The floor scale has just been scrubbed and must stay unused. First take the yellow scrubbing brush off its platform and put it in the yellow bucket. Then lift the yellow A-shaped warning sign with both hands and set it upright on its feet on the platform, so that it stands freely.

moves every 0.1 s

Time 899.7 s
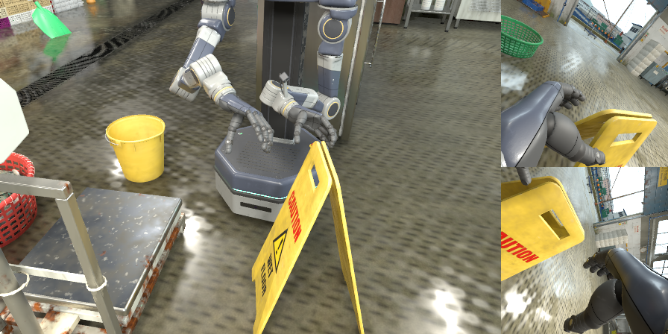C535 R506620438502578437595478476088t515495624i521598625m504599625r487599622l473597606e450618538 L552633473502534406400500498088t515505624i521401625m504402625r488401622l472401605e576649566

R548494482495484502500
R549495484496486501500
R550496486496488501500
R551496489496490500500
R552497493497494500500e530483486
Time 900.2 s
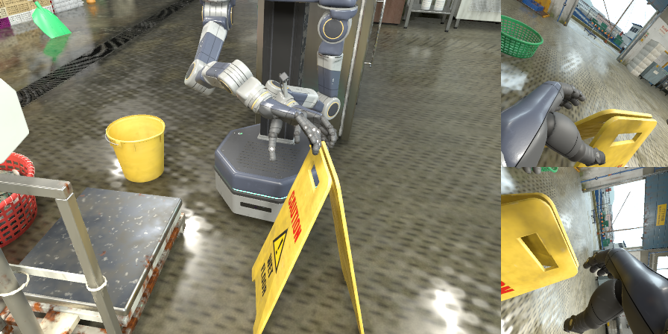C535 R534618430516573434598479500088t515495624i521598625m504599625r487599622l473597606e465608527 L552633473502534406400500498088t515505624i521401625m504402625r488401622l472401605e576649566

R551499496498497500500e529484489
R544500500499498500500
R533500502
R518500502
hold
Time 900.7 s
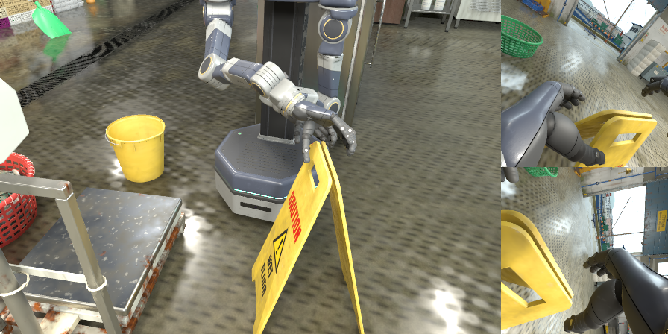C535 R552618430517573434598479502088t515495624i521598625m504599625r487599622l473597606e477602524 L552633473502534406400500498088t515505624i521401625m504402625r488401622l472401605e576649566

hold
hold
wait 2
R499499502
hold
L500499502
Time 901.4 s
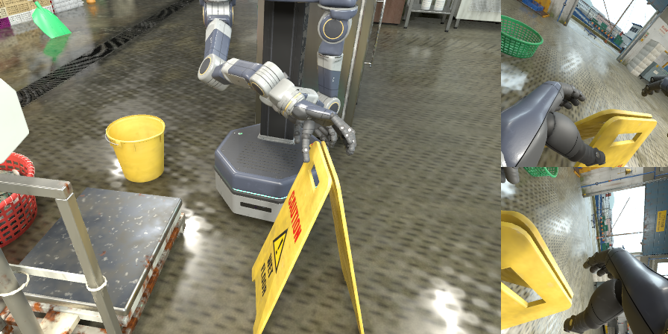C535 R552618431517573433598479502088t515495624i521598625m504599625r487599622l473597606e477603524 L552633473502534406400500498088t515505624i521401625m504402625r488401622l472401605e576649566

hold
hold
R501511499499500500500t500505500i500496500m500495500r500496500l500492503 L500504490t500495500i500506500m500504500r500504500l500501501
R502522496498501500500t500512500i500488500m500488500r500488500 L501509479i500507500m500505500r500505500l501507503
R503528493497501500500t500509501i500496500m500497500r500493500l500498501 L502511473t500495500i500507500m500505500r500505500l501503501
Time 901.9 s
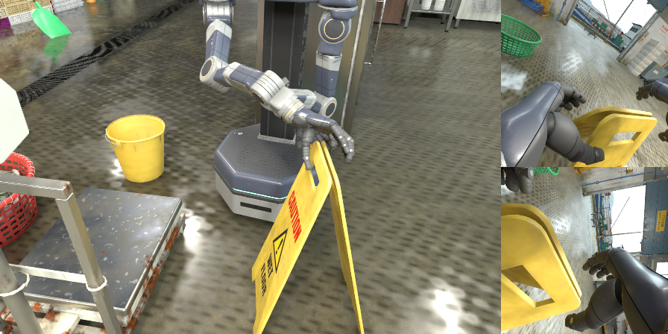C535 R552624429517571432598479502073t515503624i521590625m504591625r487591622l473590608e478604525 L552636467502534406400500498079t515500624i521407625m504405625r488405622l472406607e573649567

R503527492496501500500t500502500i500498500m500498500r500499500l500498501 L502511473t500496500m500505500r500505500l500504502
R502523491t500502500i500499500m500499500r500497500 L502509476t500492501i500505501m500502500
R502517491t500513500i500491500m500494500 L501507481t500498500i500501500m500502500
R502508495t500502500i500497500m500497500r500497500 L500504489m500501500
Rt500505500i500497500m500497500r500498500 Li500498500
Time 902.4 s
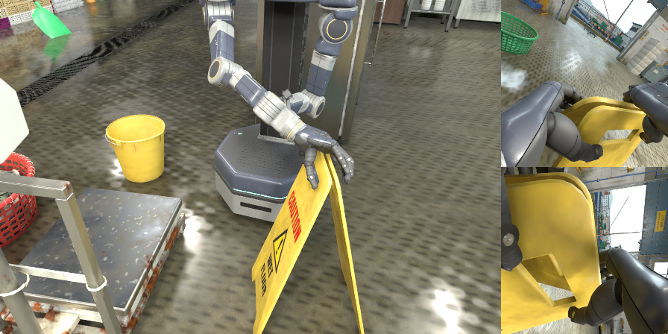C535 R554634425516570430598479502062t515510625i521586626m504588625r488588622l473589609e485605526 L553640457502534406400500498071t515496625i521411625m504409625r488409622l472407608e562648567

Rt500496500i500501500r500499500
hold
Rt500502500i500496500m500496501r500496500l500496500 Lt500496500i500505500m500504500r500504500l500503501
Rm500495501r500495500l500495500 L500499501t500495500m500505500r500505500l500504501
Ri500495500m500495500r500495500l500495500 Li500505500m500505500r500505500l500506501
Rt500503500i500495500m500495500r500495500l500496500 Lt500496500i500505500m500505500r500505500l500501500
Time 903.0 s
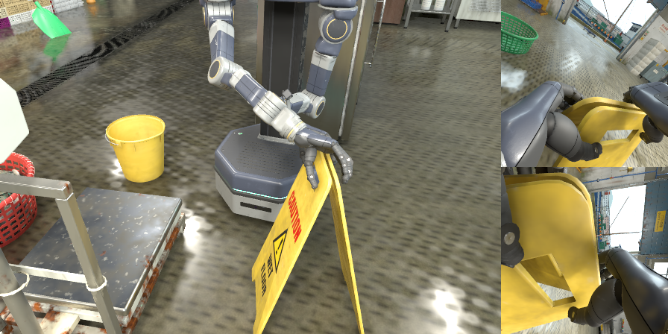C535 R554634425516570430598479502056t515511625i521582626m505582626r488582622l473584609e485605526 L553640457502534406400500498064t515493624i521414625m504414625r488413622l472411609e562648567

Rt500503500i500495500m499494500r500495500l500495500 Lt500496500i500505500m500505500r500505500
Rt500503500i500495500r500495500l500495500 Lt500496500i500505500m500505500r500501500
Rt500504500i500495500m500494500r500495500l500496500 Lt500496500i500505500m500505500
Rt500504500i500495500m500494500r500495500l500495500 Lt500496500i500505500m499500500
Rt500500499i500494500m500494500r500495500l500495500 Lt500501500i500505500
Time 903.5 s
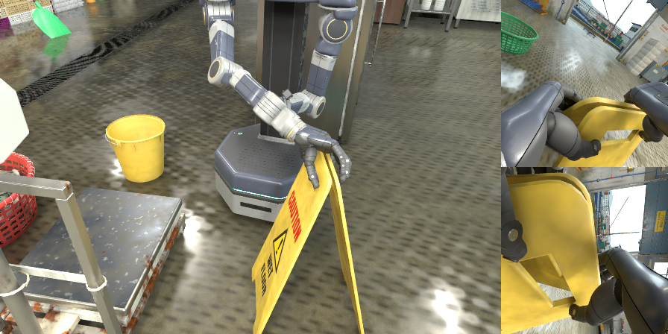C535 R554634425516570430598479502044t515515625i521574626m504574626r488575622l473577609e485605526 L553640457502534406400500498053t515488624i521422625m504418626r488414622l472410609e563648567

Ri500494500m500494500r500495500l500496500 Li500505500
Rt500506499i500497499m500498499r500494500l500494500 Lt500494500i500503500m500503500l500502501
Rt501519497i500493498m500497498 Lt501480498i500508499m501506499r500502500l500503501
Rt502531494i500489497m500495498 Lt502469494i500513497m501508498r500504500
Rt503532492i499486496m500493497r500495498 Lt502469493i499515497m500509498
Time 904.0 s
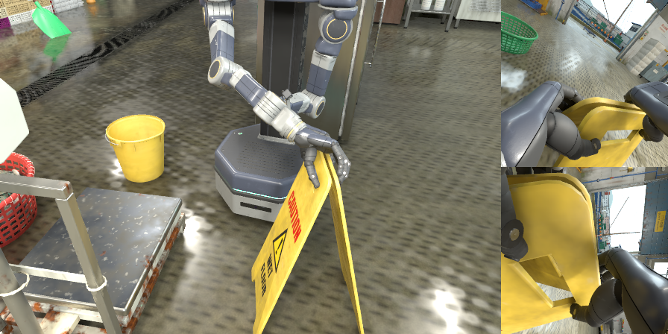C535 R554634425516569430598479502039t515517624i521571625m504571625r487570622l473570609e485604526 L553640457502534406400500498050t516486625i521424626m504419625r488415622l472412609e562648567

Rt503531492i499484496m501491497r500494498l500498500 Lt501469493i499516497m500510498r500505500
Rm501490497
hold
Ll501502500
hold
R499498500 L500498500
R498490501 L499491501
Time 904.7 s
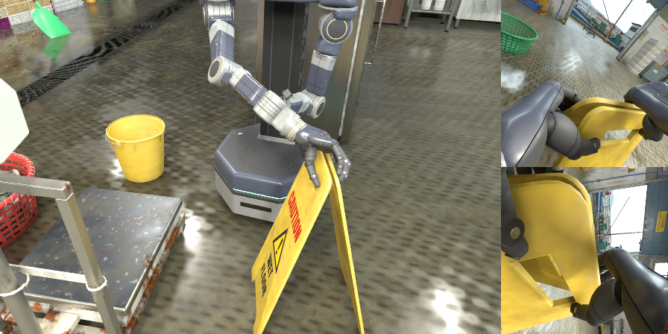C535 R554634425516570430598480502038t515518624i521571625m504571625r487570622l473568609e485604526 L553640457502535406400501498049t515486625i521424625m504420625r487416622l473413609e562648567

R497480502 L498481501
R495467503499500499500 L494468503e475495502
R490459506 L490461506e468492502
R483456508499501499500 L484458508499501501500t505469493l499503501
R477457509500503499500 L479458509499502501500
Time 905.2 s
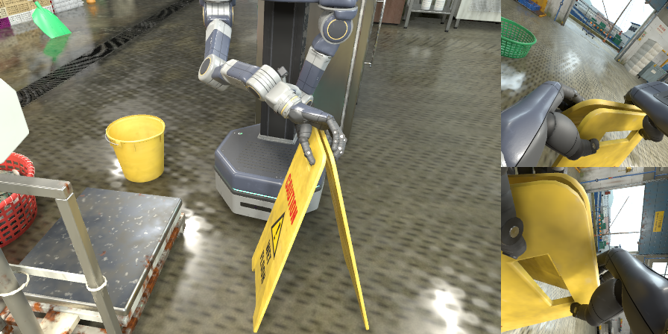C535 R549618426515569429598480502038t515518624i521571625m504570625r487569622l473568609e477603524 L549624459501535406400500499049t513486625i520425625m504420625r488415622l473412609e550645568

R472460511500505499500e472497499 L477460511500504500500
R468463512500507499500t504531491e470498501 L476463512500507500500
R465467512500508499500e471499503 L476467512499509501500
R464469513500510499500 L476470511499510501500t505469493l499501500
R462472513500512499500 L475473511499511501500
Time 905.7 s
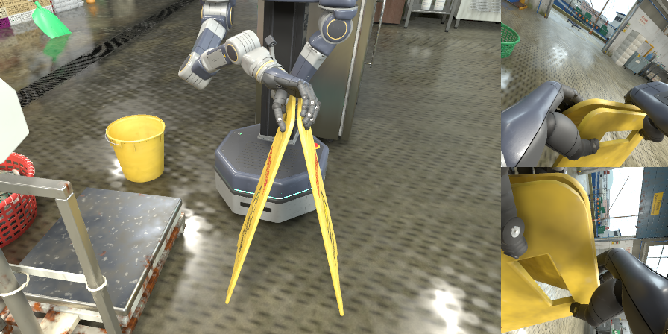C535 R529598433504569428597480486038t515518624i521571625m505571625r487569622l473568609e462602525 L534604465487535407401501514049t514486625i520425625m504420625r488416622l472413609e539640569

R461474514500512499500 L474475511499512501500
R460476514499513499500 L474477510500513501500
R460477514499513499500 L474478510500513501500t506469493l499503501e487491506
R459479514500513500500 L473480510499512501500e487491506
R459481515500512500500 L471481510499512501500e487491505
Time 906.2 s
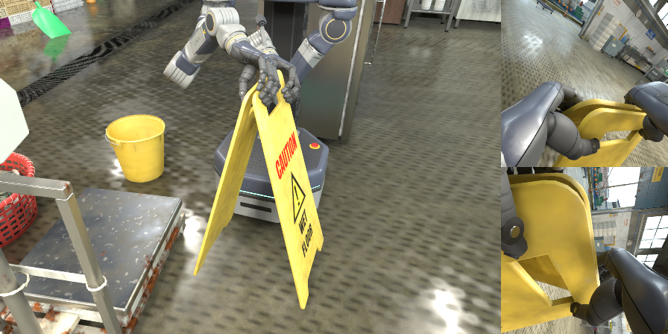C535 R508588439489569429592480466037t515519624i521571625m505571625r487569622l473568609e449602528 L520594469467534412406500535049t514486625i520425625m504420625r488416622l472413609e532636571

R458483515500512499500 L471483509500512501500
R458484515500512499500 L470484508500512501500l499501500
R458484515500512500500 L469485508500511501500
R458485515499512500500 L469486508500511501500
R457487515499512500500 L468487508500512501500
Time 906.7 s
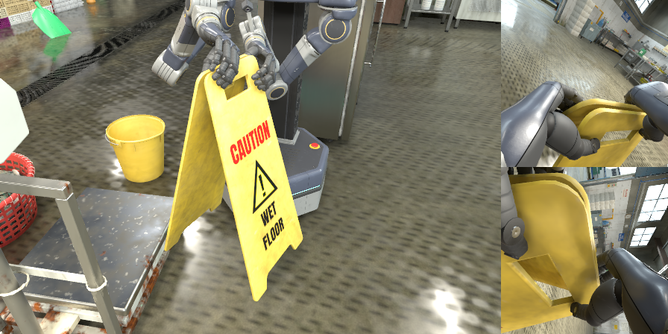C535 R481579447472569433581480445038t515519624i521571625m505571625r487570622l473568609e439602533 L500585474447535423418500557049t515486625i520425625m504420625r488416622l472413609e526631572

R457488515500512499500e481498512 L468488507500512501500l499502501
R457489515500512499500 L467489507500511501500
R457490516499512500500 L467491507500511501500e490489503
R457491516499512500500 L466492506500512501500e490490502
R457491515500512500500 L466492506500512501500e490490500
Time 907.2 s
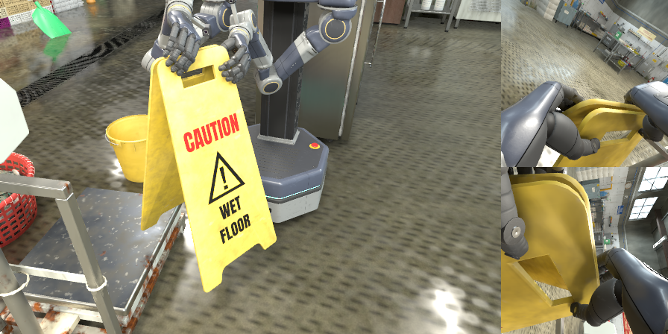C535 R456575455458569441567479428038t515519624i521571625m505571625r487570622l473568609e430601540 L480580477431535436432501574049t515486625i520425625m504420625r488416622l472413609e521625573

R457492515500512500500t505530492m499491497 L466493505500511501500
R456494516499512500500 L465494505500511501500
R456495516499512500500 L465495504500512501500
R457496515500513500500 L465496504501512501500
R457496515500513500500 L464497503501512501500
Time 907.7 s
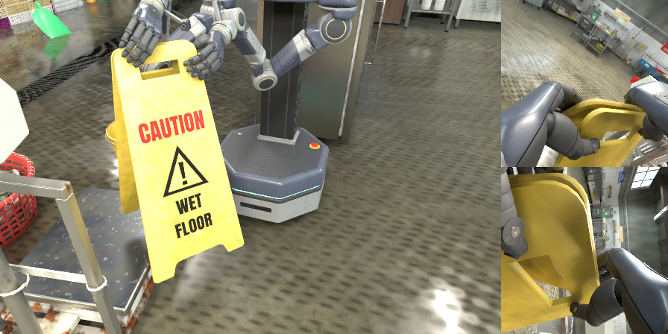C535 R434573462447569451551480416038t515518624i521571625m503571625r487569622l473568609e422602547 L462579479420535451448501586049t515486625i520425625m504420625r488416622l472413609e516621571

R456497516499513500500 L463497503500512501500
R456498516499513500500e489502516 L463498502500513501500t505469492m500508499l500501500
R457499516499514500500e489502516 L463499501500513501500
R457500515499514500500 L462501500501513501500
R457501515499514500500 L461502500501514501500e491487489
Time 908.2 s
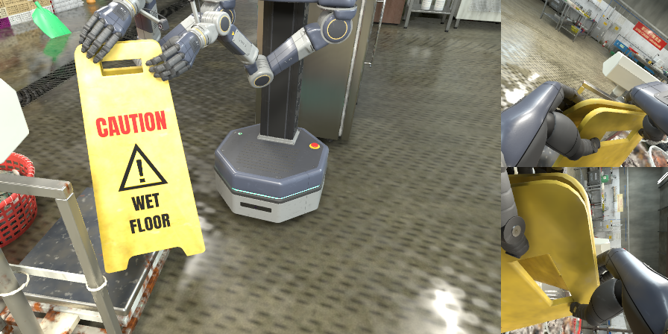C535 R408573470437570466529480406038t515518624i521571625m503571625r487569622l473568609e416602555 L439579480410535472471501596049t516486624i520425625m504420625r488416622l472412609e512616566

R457502516499515500500 L460503499501515501500
R457503516499516500500 L460504498501515501500
R458505515499517500500 L459506496500516500500
R458507515499517501500 L459507496500516501500
R458510515499516501500 L458510496501515501500
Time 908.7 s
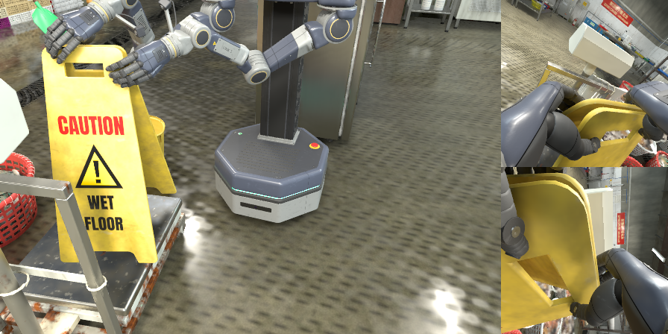C535 R381578480429569488497480402038t515518624i521571625m503570625r487569622l473568609e414603560 L413583479406535502503501600048t516485624i520425626m504420625r488416622l472412609e508609555

R459512514499514500500 L458512497501514500500
R464514511499510500500 L463515499501510500500
R471516508499506501500e498508511 L470517501501505501500
R481516505499503501500 L481517501501502501500
R491514502 L491514501
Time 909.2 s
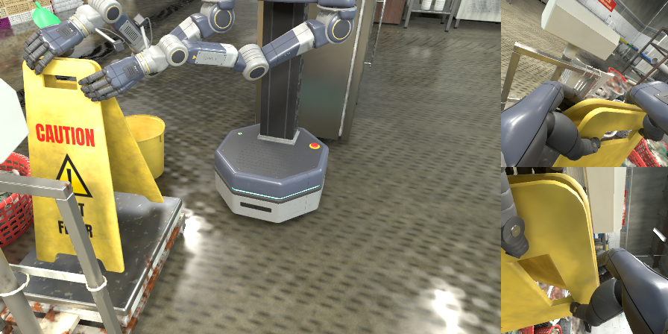C535 R364587484428570497485480403038t515518624i521571625m503570625r487569622l473568609e413607565 L396593478408535515517500599048t516485624i520425626m504420626r488416622l472412609e506600545

R498507500 L499507500
hold
R502497501498501501500
hold
Rt503530492r501494498
